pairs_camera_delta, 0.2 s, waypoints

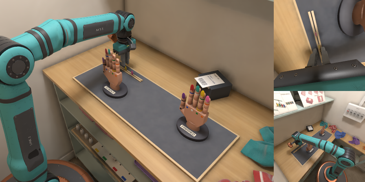R -59 -147 1211, 1 76 65, -73 45 -52, 14. Camera 1604, 0 -75 -66

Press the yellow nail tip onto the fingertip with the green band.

position x=+0 y=+8 z=+8
